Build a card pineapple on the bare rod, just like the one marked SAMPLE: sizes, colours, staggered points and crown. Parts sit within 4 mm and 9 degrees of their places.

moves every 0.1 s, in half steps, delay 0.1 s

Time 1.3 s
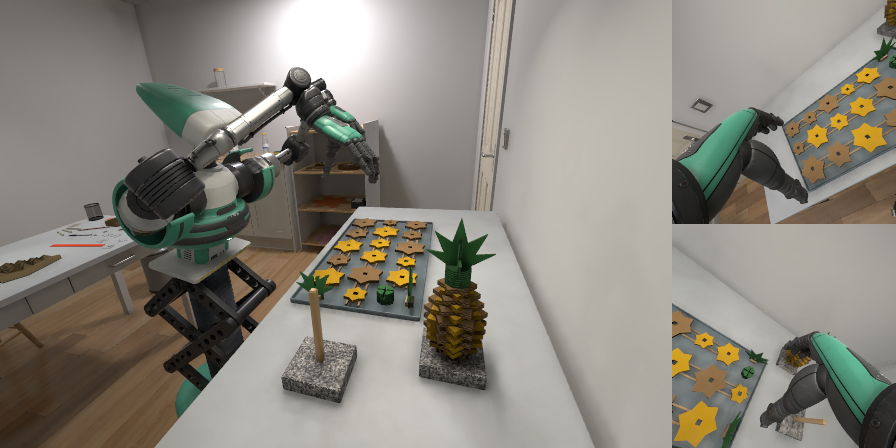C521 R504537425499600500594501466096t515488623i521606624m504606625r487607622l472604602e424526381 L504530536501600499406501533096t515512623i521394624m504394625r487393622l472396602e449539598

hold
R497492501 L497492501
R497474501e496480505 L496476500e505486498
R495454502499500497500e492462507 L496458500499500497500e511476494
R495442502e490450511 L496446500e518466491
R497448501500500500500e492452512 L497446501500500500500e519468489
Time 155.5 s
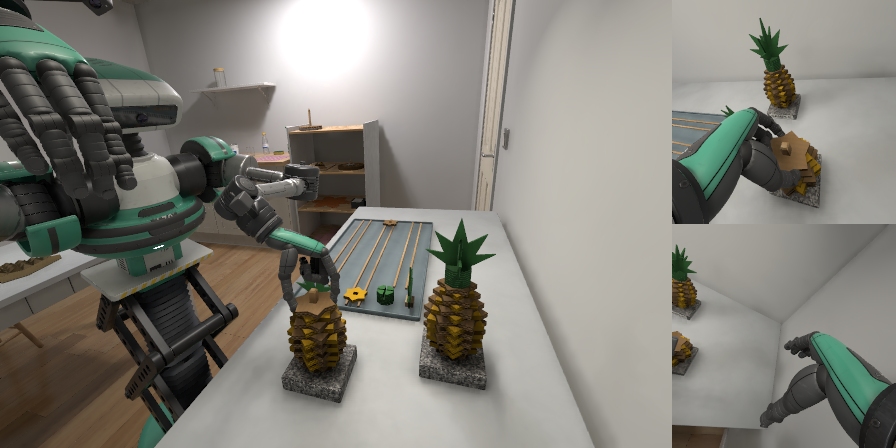C521 R444510318500600500584500445096t515488623i521606624m504606625r487607622l472604602e357513325 L486576364511591461403501476036t515488625i515419626m506455562r490457556l478458550e471546460

L499500502t500502500i500498500
Lt500502500i500498500
Lt500506500i500494500m500500502r500500501l500501501
Lt500509500i500490500m500501506r500501504l501503503
Lm500502507l500501504
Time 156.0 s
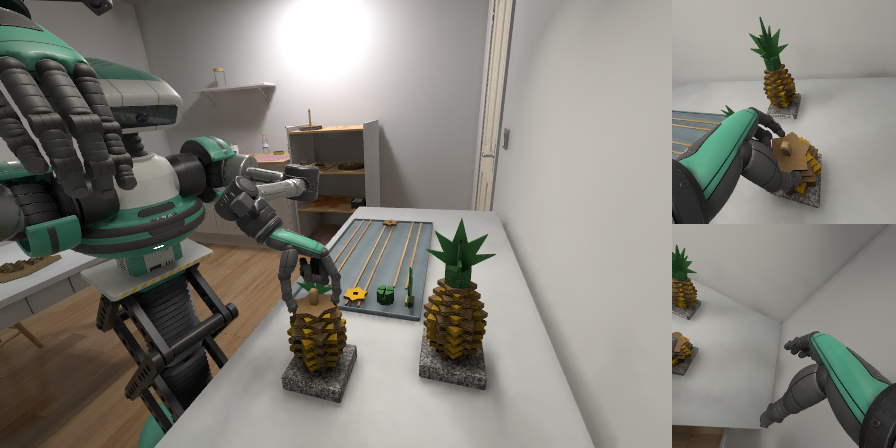C521 R444510318500600500584500445096t515488623i521606624m504606625r487607622l472604602e357513325 L486576364511591461403501476045t515494625i515413626m506456565r491459557l478459552e471546460

Lm500501508r500501507l501502504
Lm500500506l501501505
L499490502500502500500t500496500i500505500m500499505r499500506l501501505
L498472504i500509500
L498454519500504500500i500504500m500500501
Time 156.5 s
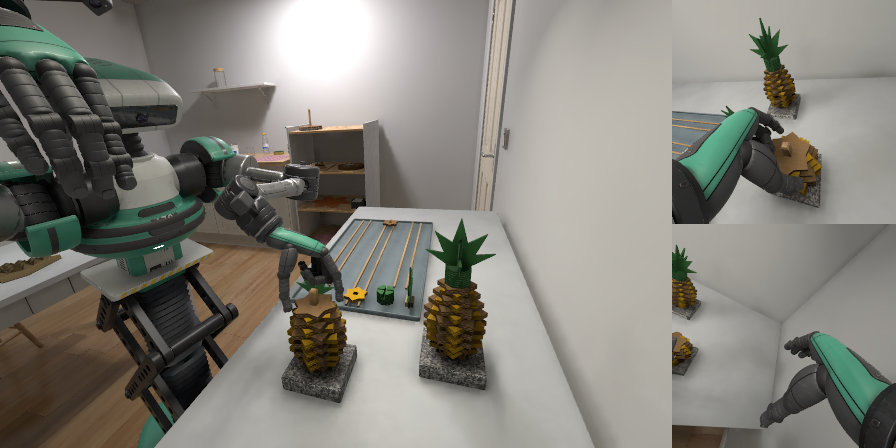C521 R444510318500600500584500445096t515488623i521606624m504606625r487607622l472604602e357513325 L486574365510591461403501477046t515496625i515412626m506456574r490459566l479461559e472545460

L496440542500510500500t500496500i500504500
L499438568502516501500t500496500i500502500e521476567
L507442585502520501500e523478592
L521460596500520500500t501500500i500501500e519488610
L534482602500520500500t500496500i500505500m500500499r500500499l500500499e510502624
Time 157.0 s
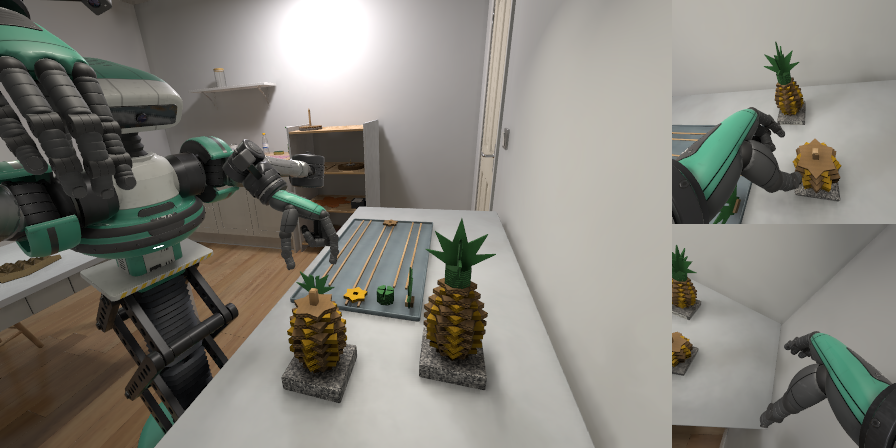C521 R444510318500600500584500445096t515488623i521606624m504606625r487607622l472604602e357513325 L487561381506591460401501490040t515491625i515416626m506456574r490459566l479461559e476541478

L545504603502520501500t500499500i500501500m499500500r500501500l500500501e499510630
L548520600502520501500t500498500i500502500m499500500l500500501e487512631
L547536593502520501500i500498500m500500501l500500501e476514626
L543552587499520502500e466514619
L539566578499520502500
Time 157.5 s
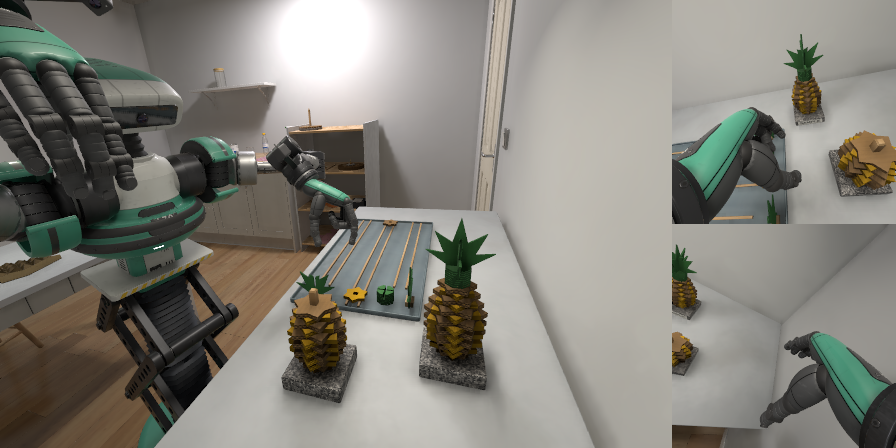C521 R444510318500600500584500445096t515488623i521606624m504606625r487607622l472604602e357513325 L498567405499592460400502507037t515489625i515418626m506456575r490460566l478461560e472544509

L532582568500520500500
L525592556500520500500
L517600543500520500500
L513602535499518502500
L511598529500516500500
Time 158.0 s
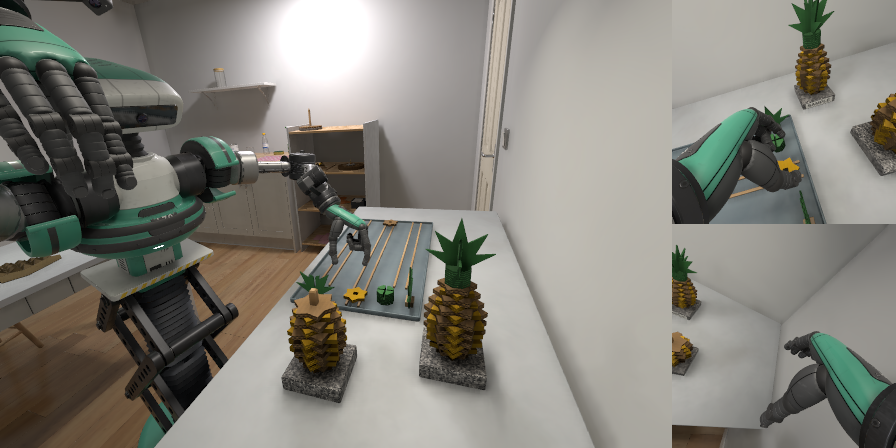C521 R444510318500600500584500445096t515488623i521606624m504606625r487607622l472604602e357513325 L503590418492592461403501524037t515489625i515417626m506456575r490460566l478461560e463547526

L510584525498512499500
L507564519498510499500
L503538512
L500516504500502500500
hold
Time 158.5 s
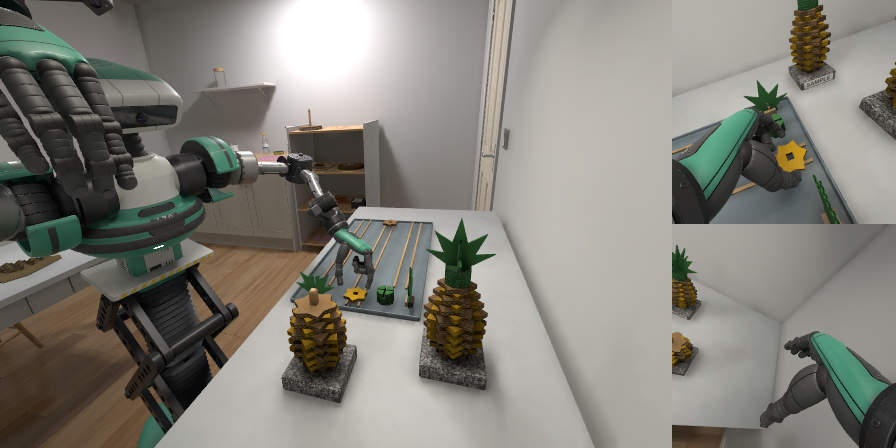C521 R444510318500600500584500445096t515488623i521606624m504606625r487607622l472604602e357513325 L505604423489592461405502531037t515489625i515417626m506456575r490460566l478461560e461549530

hold
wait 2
L503514499
L504528497
L504534497499500502500
L501528498t500498500i500502500
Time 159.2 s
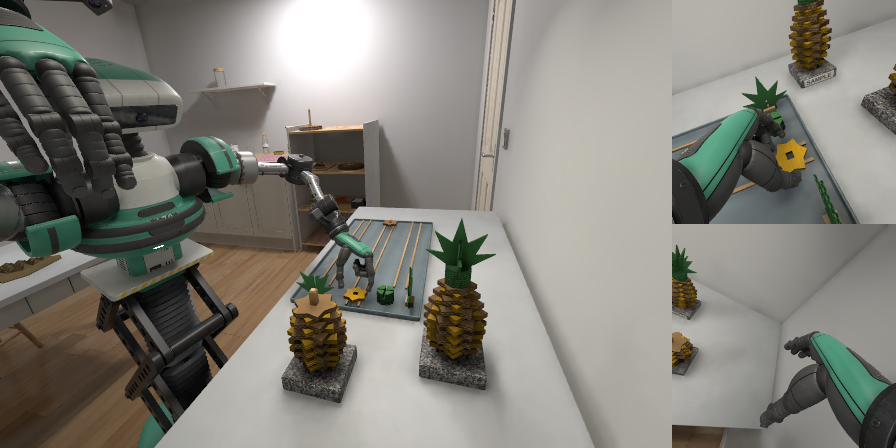C521 R444510318500600500584500445096t515488623i521606624m504606625r487607622l472604602e357513325 L505607422489592461405502531037t515489625i515417626m506456575r490460566l478461560e461550528

L502518501t500496500i500504500e504496497
L500510500t500496500i500504500e504494497
Lt500496500i500505500e501498498
Lt500496500i500505500
Lt500496500i500506500
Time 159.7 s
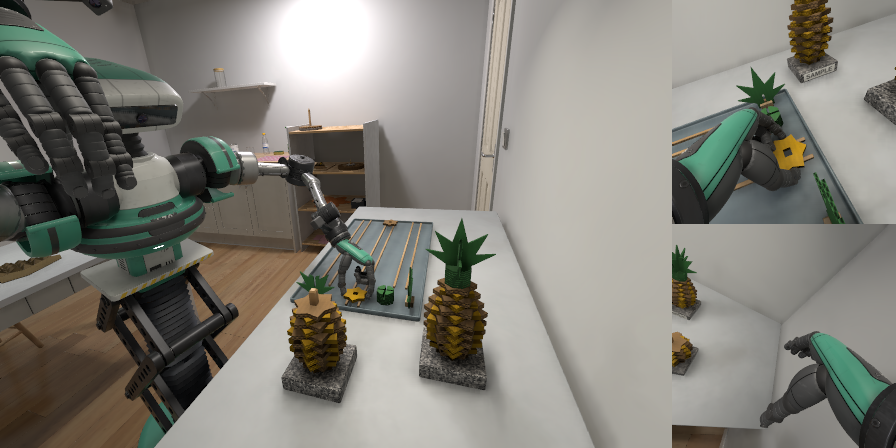C521 R444510318500600500584500445096t515488623i521606624m504606625r487607622l472604602e357513325 L506611422488591461405501531030t515485625i515422626m506456575r490460566l478461560e461550528

Lt500496500i500506500
Lt500498499i500504499m500500499
Lt500493499i501507499m500500498r500499498l501499498
Lt500489498i501511498m500500497r500500497
L499494502t500488498m500500497l501500497
L498476499t501487498i501512498m500500497r500500497l501500497
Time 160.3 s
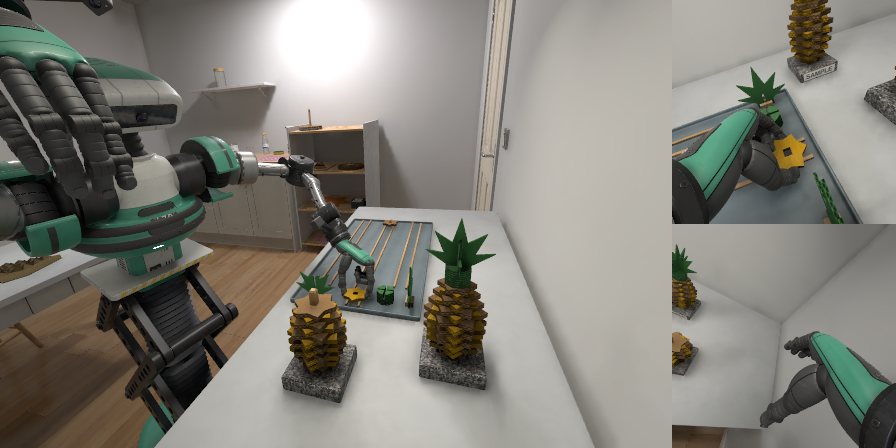C521 R444510318500600500584500445096t515488623i521606624m504606625r487607622l472604602e357513325 L506611422489591461405501531027t515483624i515426625m506456572r490460564l479460558e461550528

L497454496m500500497r500500497
L492430479m500500497r500500497l500500498
L486414458m500500497r500500497l500500498
L477412432
L471422416m500500497r500499497l500499498
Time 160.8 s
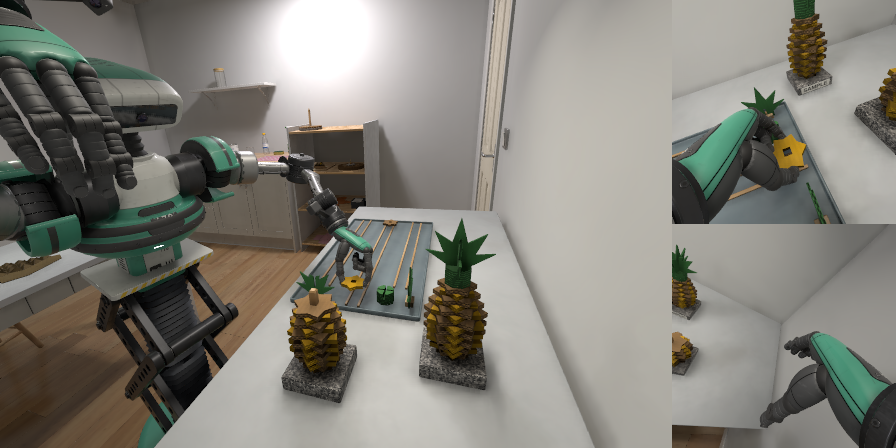C521 R444510318500600500584500445096t515488623i521606624m504606625r487607622l472604602e357513325 L504596416489591461405502531027t515483624i515426625m506456568r490460560l479461554e464549524

L468428408e543502418
L469428406503500499500m500500497r500499498l500499498e542494411
L468428408
L468426408
L469430410m500499498r500499499l500499499
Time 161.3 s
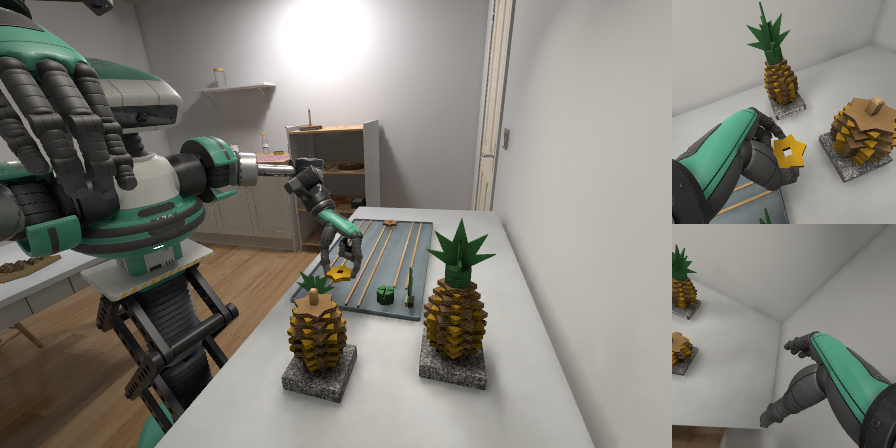C521 R444510318500600500584500445096t515488623i521606624m504606625r487607622l472604602e357513325 L496578394488592462405501531026t515483624i515426625m506456564r490459557l478459552e474548502

L471434416
L476448434
L482462454r500499499
L491480476
L497492492499500497500
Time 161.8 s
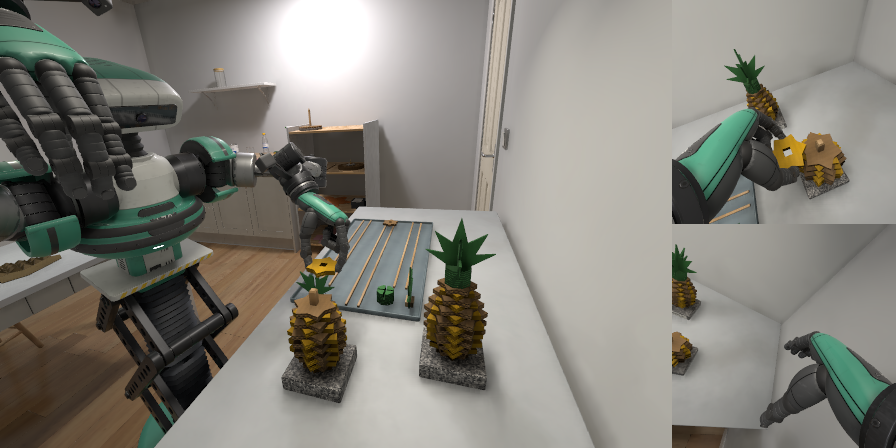C521 R444510318500600500584500445096t515488623i521606624m504606625r487607622l472604602e357513325 L490565377488592462405501531027t515483624i515426625m506455562r490458556l478458551e476544485

hold
hold
hold
L495500487e501492489
L491500472
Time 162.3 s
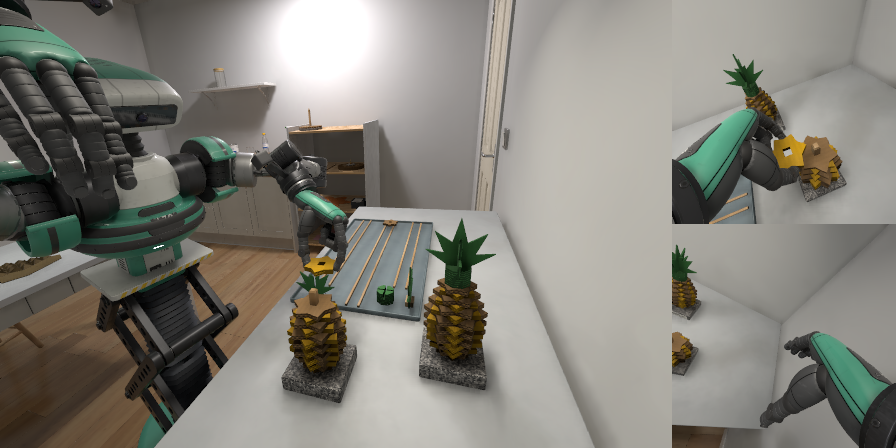C521 R444510318500600500584500445096t515488623i521606624m504606625r487607622l472604602e357513325 L490565376489592461405502531027t515483624i515426625m506455562r490458556l478458551e476544484

L485500456500498500500
L484502450
L485502456
L490502469498498499500
L494508484
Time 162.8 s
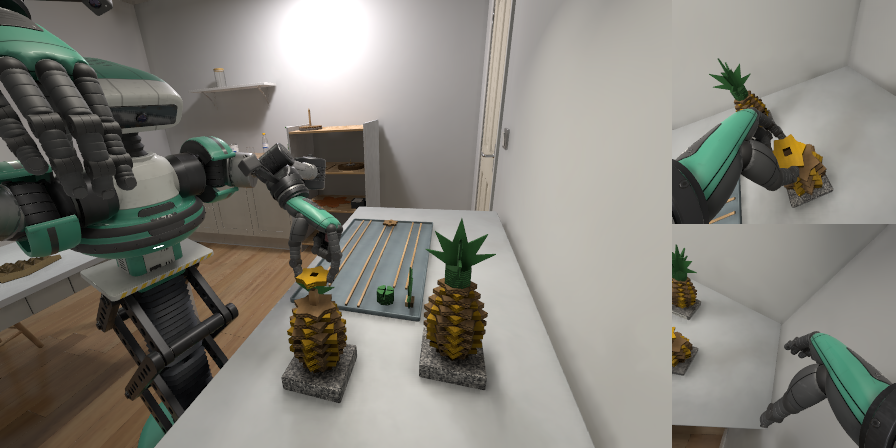C521 R444510318500600500584500445096t515488623i521606624m504606625r487607622l472604602e357513325 L487565366489592462405501530027t515483624i515426625m506455562r490458556l478458551e475544474

L497514496
L500520500
L500522500
L500524500
L499526502
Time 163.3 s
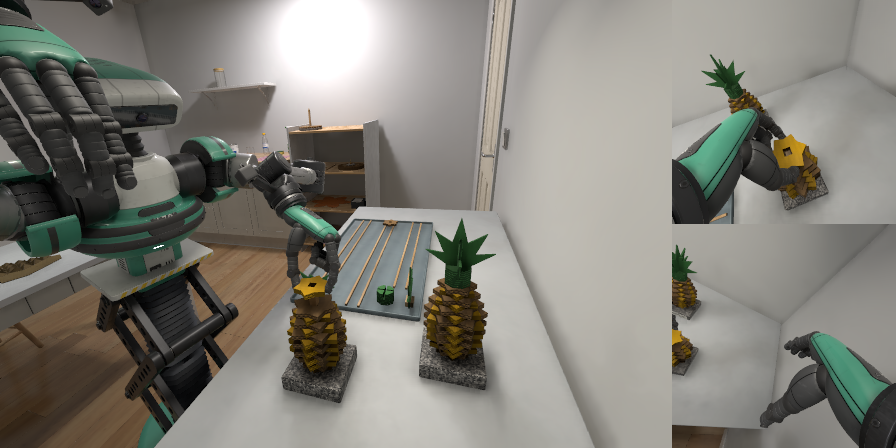C521 R444510318500600500584500445096t515488623i521606624m504606625r487607622l472604602e357513325 L487569364490591461404502529027t515483624i515426625m506455562r490458556l478458551e475546474

L499522502
L499518502t501491499i501509498
L500510500t500497500i500503500
L500506500t500501500i500499500
Lt500501500i500499500
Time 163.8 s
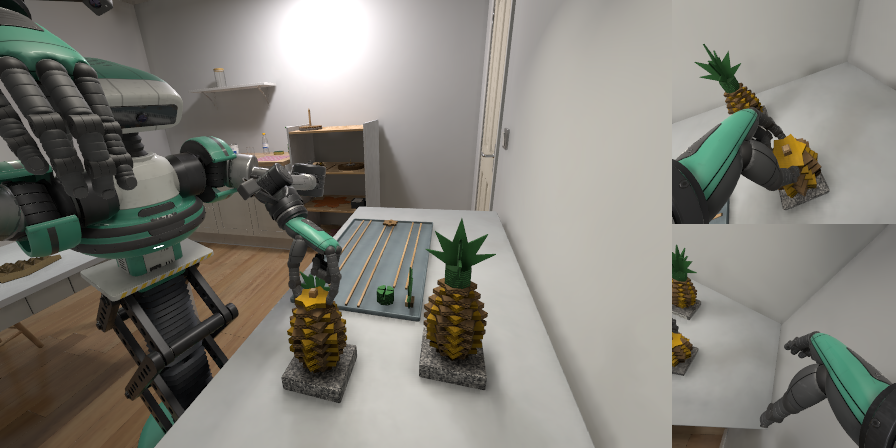C521 R444510318500600500584500445096t515488623i521606624m504606625r487607622l472604602e357513325 L487574364490591461404502529028t515483624i515425626m506455562r490458556l478458551e475548474

Lt500502500i500498500
Lt500503500i500498500
Lt499506500i500493500m500500502r500501501l500501501
Lt499508500i500493500m500501506r500503503l500500503
Lt499508500i500495500m500502507r500502506l500501503
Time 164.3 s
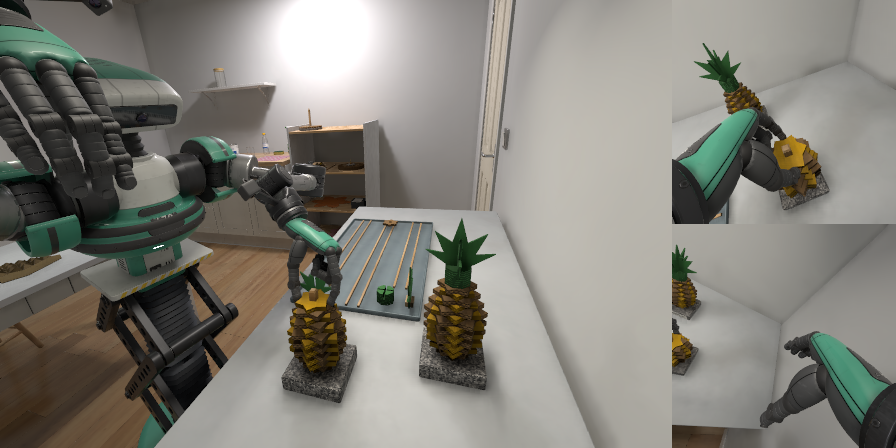C521 R444510318500600500584500445096t515488623i521606624m504606625r487607622l472604602e357513325 L487574364490591461404502529034t515487624i515420626m506455563r490458557l478459552e475548474

Lt500507500m500501507l501503504
Lt501500500m500500506l501502505
L499492502t500501500i500496500r500500502l500500503
L499478502m500500503r500500502l500499503e503484499
L504474515500498500500t500501500r500500502l500500502
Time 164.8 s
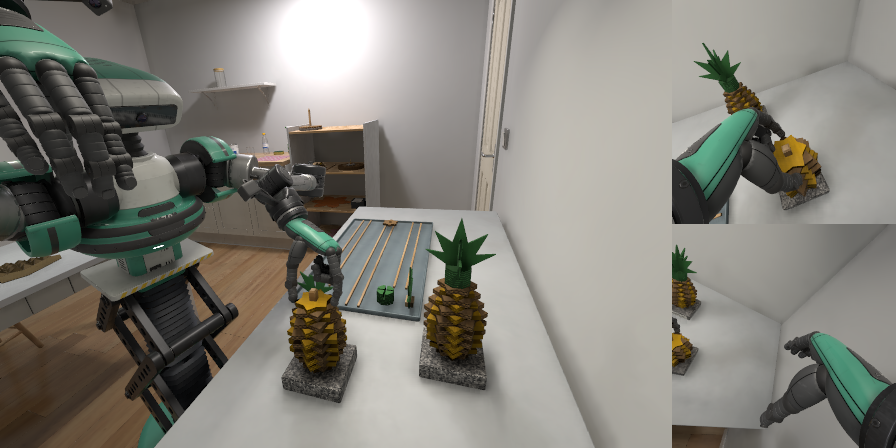C521 R444510318500600500584500445096t515488623i521606624m504606625r487607622l472604602e357513325 L487573365490591461404502529042t515493624i515415626m506457573r490460563l478461558e475547474

L512484536500496500500m500500501r500500502
L520498565502494501500r500500502
L527504588500490500500
L533508604499488502500e499500597
L535512609499488502500
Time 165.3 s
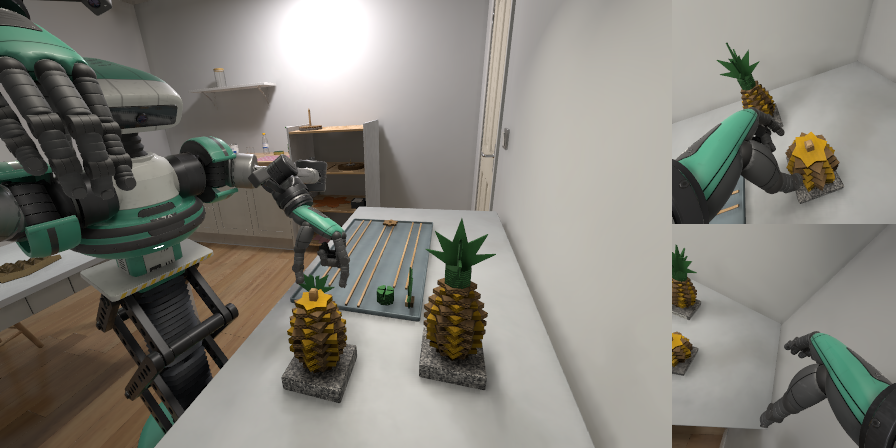C521 R444510318500600500584500445096t515488623i521606624m504606625r487607622l472604602e357513325 L491571378492591460403502524044t515494624i515413626m506457574r490460566l478461559e476547490

L537516610502488501500
L535518609502486501500
L535518609502486501500
L534518611499486502500
L534518611500488500500
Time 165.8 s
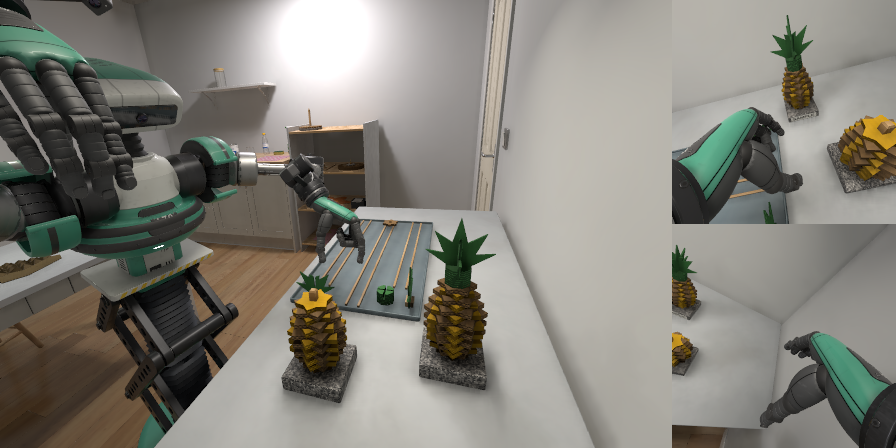C521 R444510318500600500584500445096t515488623i521606624m504606625r487607622l472604602e357513325 L500575406496591460401502513044t515494624i515413626m506457574r490460566l478461559e469546515

L534520611500488500500
L535518609502488501500
L537518610501486503500
L537518610500486500500
L535518609500486500500
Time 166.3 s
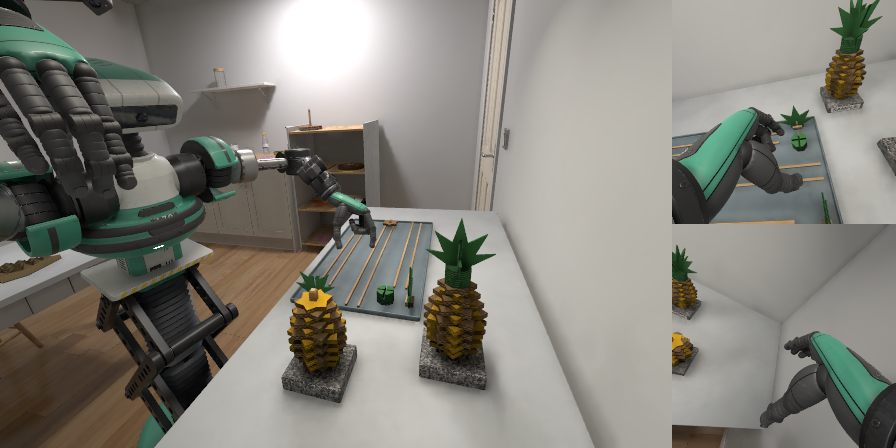C521 R444510318500600500584500445096t515488623i521606624m504606625r487607622l472604602e357513325 L509580434501591459400501501044t515494624i515413626m506457574r490460566l478461559e455540537

L535518609500488500500
L535518609499488502500
L537518610500486500500e440472543
L537518610500486500500
L537518610500486500500
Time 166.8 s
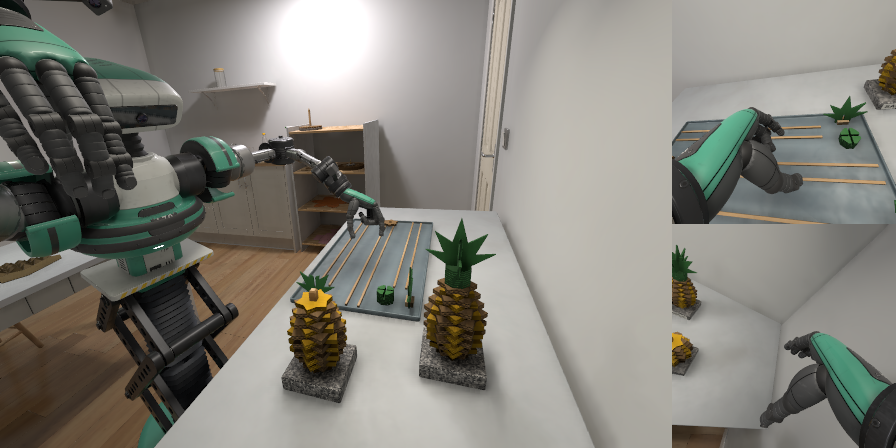C521 R444510318500600500584500445096t515488623i521606624m504606625r487607622l472604602e357513325 L518584461506591459400502490044t515494624i515413626m506457574r490460566l478461559e440533549

L534520611501486503500
L535518609500486500500
L535516609500488500500
L535518609500488500500
L537518610500486500500e479494508
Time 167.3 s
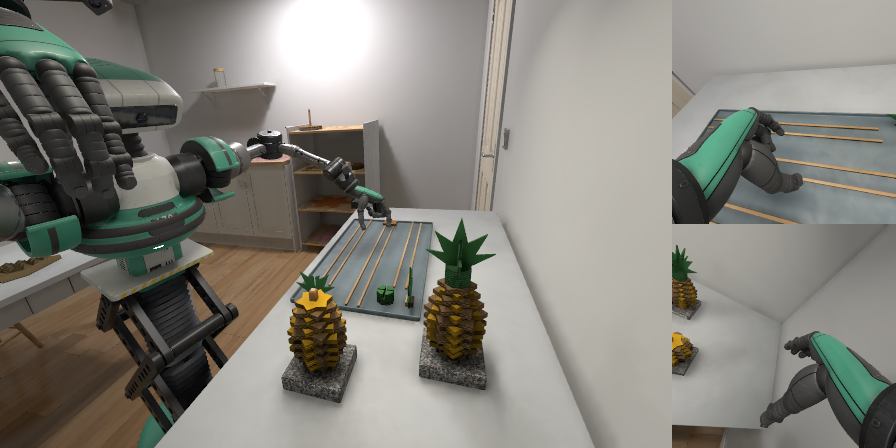C521 R444510318500600500584500445096t515488623i521606624m504606625r487607622l472604602e357513325 L527589489509591460402501480044t515494624i515413626m506457574r490460566l478461559e430527553

L537520610500486500500e484498506
L535518609500486500500e489500504
L534518611501486498500
L535516609501486498500
L537518610500486500500
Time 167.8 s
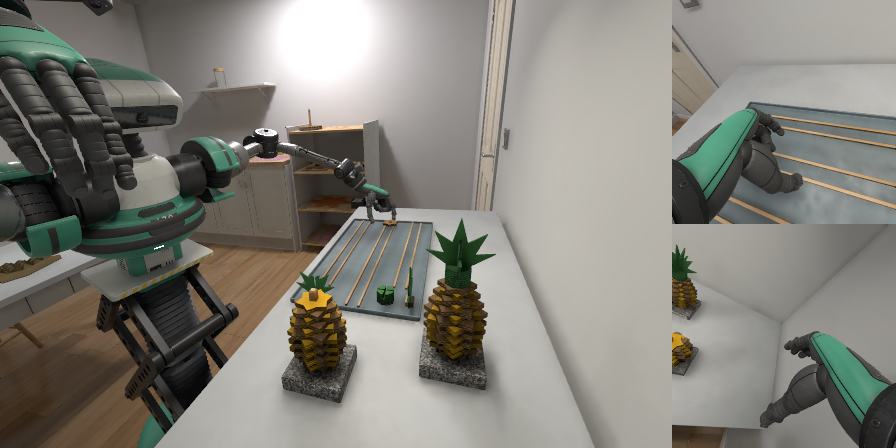C521 R444510318500600500584500445096t515488623i521606624m504606625r487607622l472604602e357513325 L535594516514591461405501468044t515494624i515413626m506457574r490460566l478461559e428527554

L537518610502486501500
L536520607502486501500
L531524599501488498500
L524528580501490498500
L517532552501492498500
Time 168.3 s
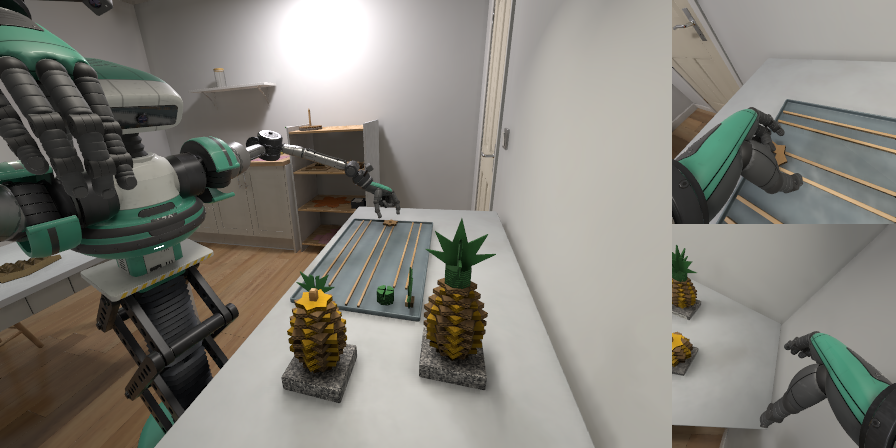C521 R444510318500600500584500445096t515488623i521606624m504606625r487607622l472604602e357513325 L544599543518591463409501458044t515494624i515413626m506457574r490460566l478461559e433530552

L508528526500494500500
L503516508
hold
L500500500
hold
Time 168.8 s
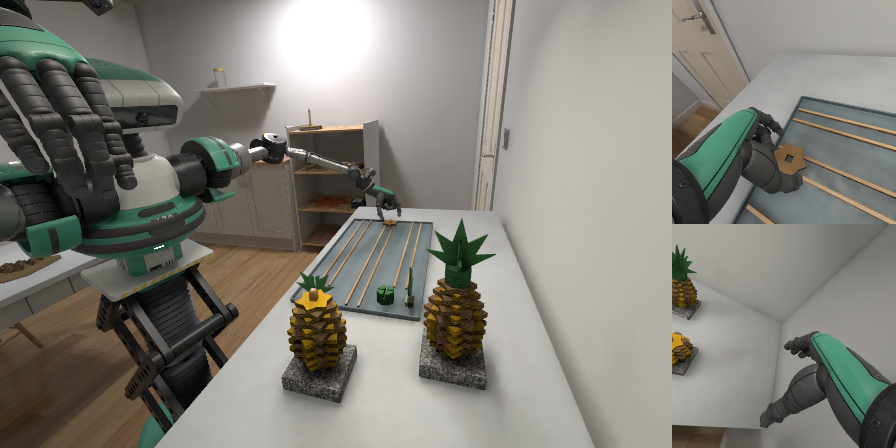C521 R444510318500600500584500445096t515488623i521606624m504606625r487607622l472604602e357513325 L545603548519591464411501455044t515494624i515413626m506457574r490460566l478461559e435532551

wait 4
L501500498
hold
hold
L500498500
hold
L498500499
L496512503503498499500
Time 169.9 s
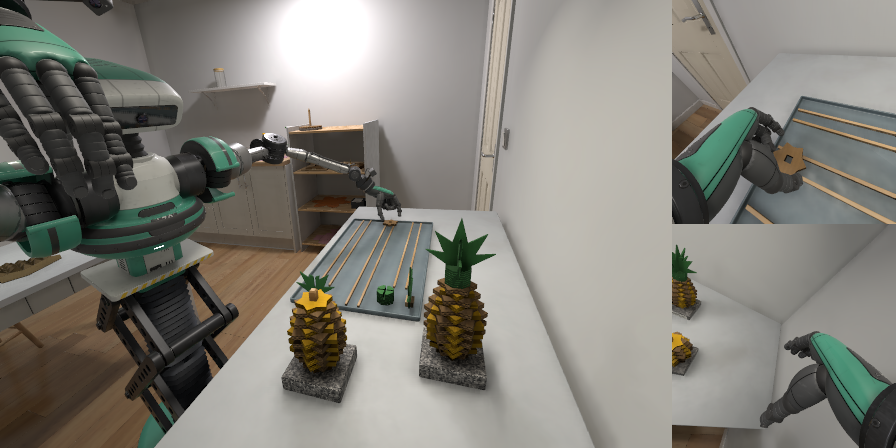C521 R444510318500600500584500445096t515488623i521606624m504606625r487607622l472604602e357513325 L546604547519591464411501455044t515494624i515413626m506457574r490460566l478461559e435532551

L494524504
L495528502
L497526501t500497500i500502500
L499518502t500495500i500504500
Lt500495500
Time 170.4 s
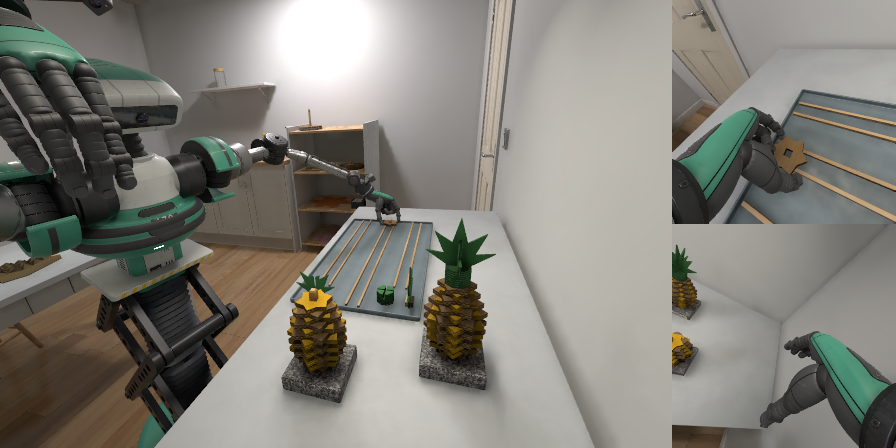C521 R444510318500600500584500445096t515488623i521606624m504606625r487607622l472604602e357513325 L545609548520591465411502455041t515492624i515414626m506457574r490460566l478461559e436533551

L500502500t500495500i500504500
Lt500496500i500504500
L500500500i500505500
Lt500497500i500505500
Lt500497500i500505500
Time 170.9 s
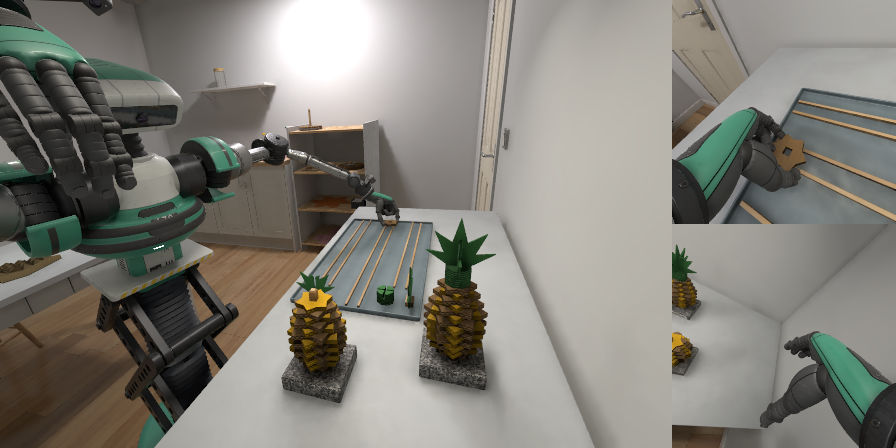C521 R444510318500600500584500445096t515488623i521606624m504606625r487607622l472604602e357513325 L545610548520591465411502455032t515486624i515421626m506457574r490460566l478461559e436533551

Lt500496500i500505500
L500498500t500496500i500506500
L500494500t500496500i500506500
L498482495t500497500i500504499
L495470487500502500500t501493499i501508498m500500498r500499498l501500498
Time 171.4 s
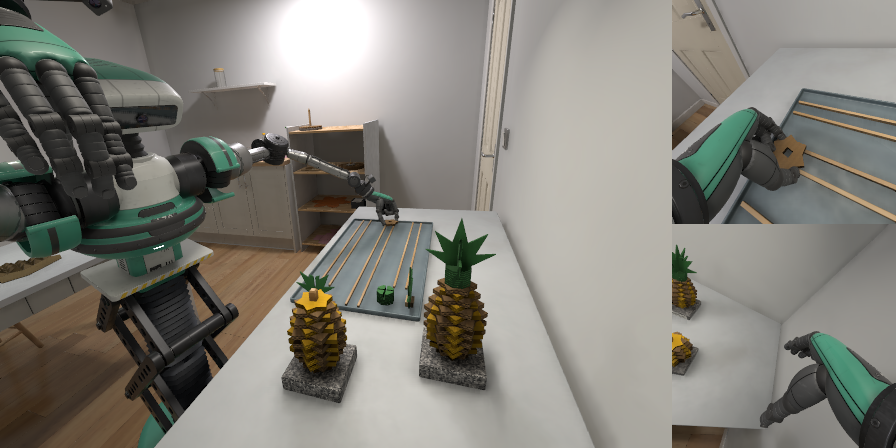C521 R444510318500600500584500445096t515488623i521606624m504606625r487607622l472604602e357513325 L545608548520591465411502455028t515484624i515425626m506457574r490460566l478461559e436532551

L488466464500508500500t501488498i502511497m500500497r500500497
L481470436500516500500m500500497l501499497
L475474411500520500500t501487498i501511498m500500497r500500497e481492509
L472474399500522500500m500500497r500500497l501500498
L470474393500524500500m500500497l500500498
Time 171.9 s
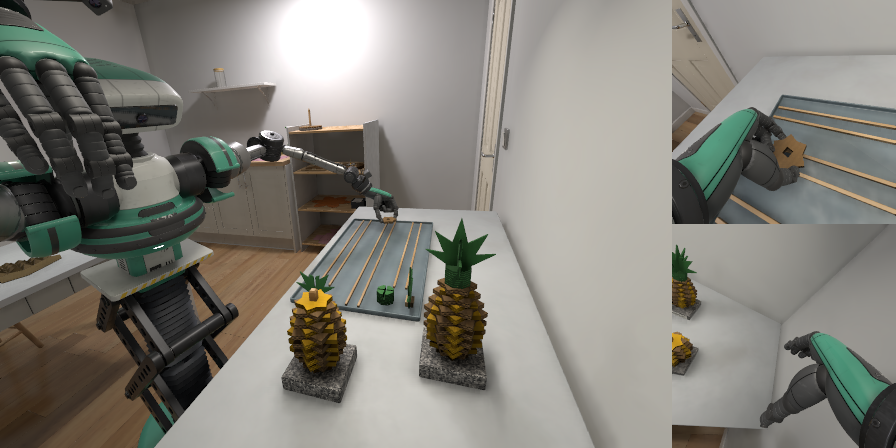C521 R444510318500600500584500445096t515488623i521606624m504606625r487607622l472604602e357513325 L540601531516592463406502466026t515483624i515426625m506457570r490460562l479460556e431529553

L470474391499526502500m500500497r500500497l500500498
L470474391499526502500
L470474391500524500500m500500497r500499497l500499498
L470474391498524499500
L470472391497524501500m500500497l500499498
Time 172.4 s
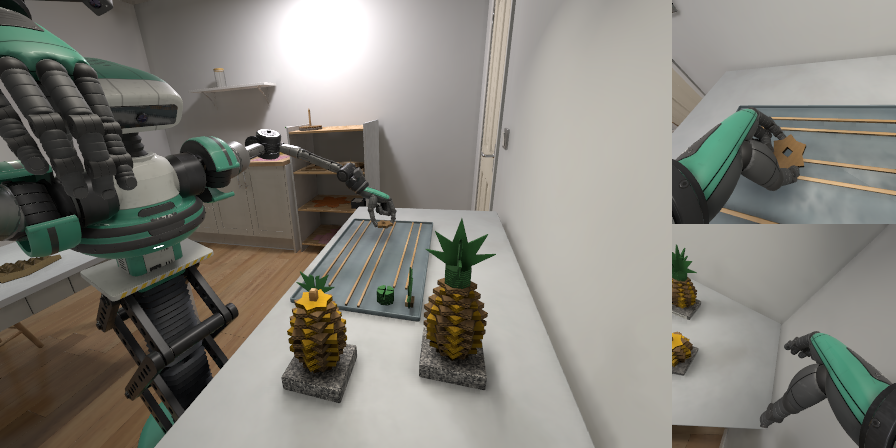C521 R444510318500600500584500445096t515488623i521606624m504606625r487607622l472604602e357513325 L533595504508592461401502486026t515483624i515426625m506457566r491459558l479459553e431528553

L470472391499524502500m500499498r499499498l500499498
L470474391500524500500
L471474392500526500500
L471474392500526500500m500499499r500498499
L471472392500524500500
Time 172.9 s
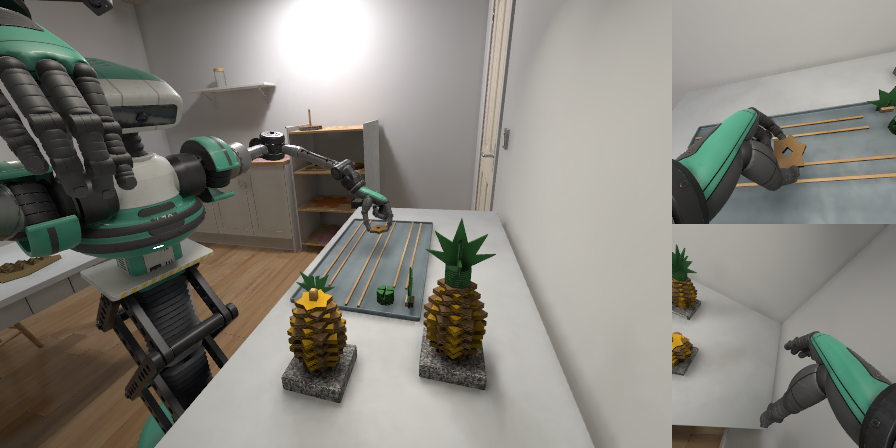C521 R444510318500600500584500445096t515488623i521606624m504606625r487607622l472604602e357513325 L525588477499592461400502507027t515483624i515426625m506455563r490458556l478458551e436530551

L470474391498524499500
L469474393497524501500
L469474393499524502500
L470472391500524500500
L471472392498524499500
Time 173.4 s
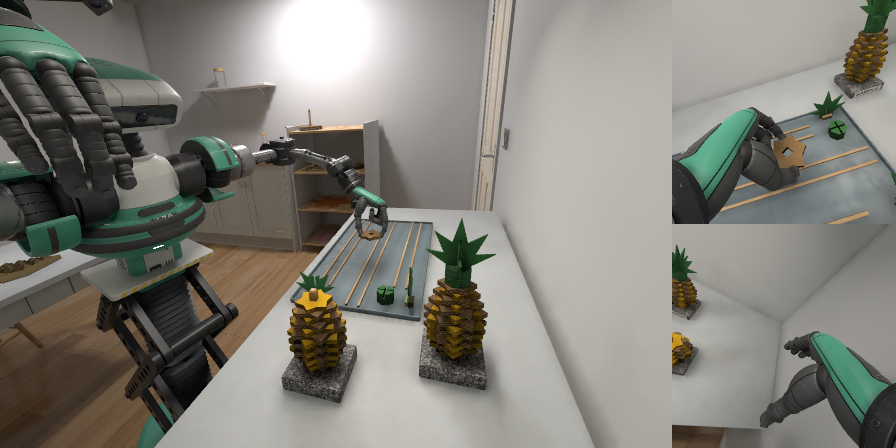C521 R444510318500600500584500445096t515488623i521606624m504606625r487607622l472604602e357513325 L518582449490592461404502528027t515483624i515426625m506455563r490457555l478458551e448536544

L471474392498524499500
L471474392500524500500e558524441
L470472391501526498500
L470472391501524498500
L470476391500524500500
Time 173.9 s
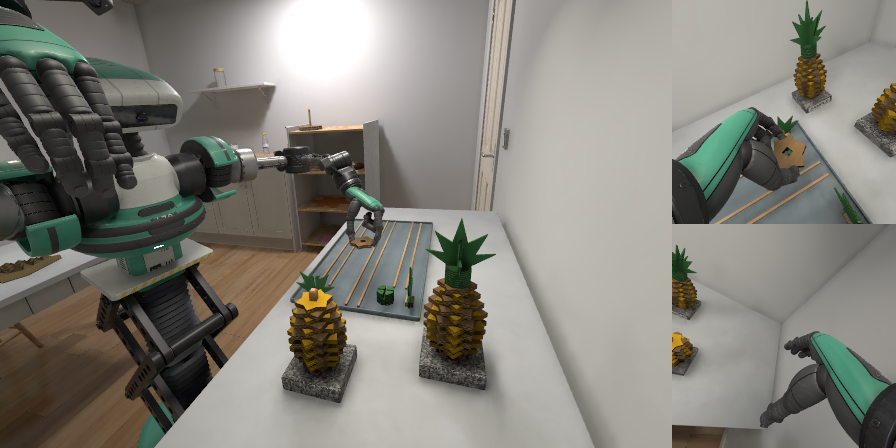C521 R444510318500600500584500445096t515488623i521606624m504606625r487607622l472604602e357513325 L510576422483592464412502547027t515483624i515426625m506455563r490457555l478458551e462542529

L471474392498524499500
L471472392498524499500e544504415
L470472391498524499500e540498410
L470472391500524500500e534500403
L469474393500522500500
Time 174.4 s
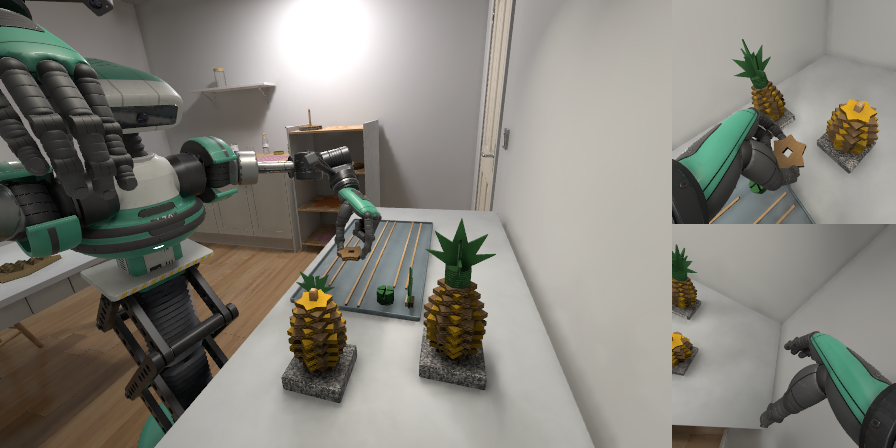C521 R444510318500600500584500445096t515488623i521606624m504606625r487607622l472604602e357513325 L503569395475592468424502565027t515483624i515426625m506455563r490457555l478458551e473544506

L470474395498522499500
L473476403499520497500
L478480424499516497500
L485486447498512499500
L494494475
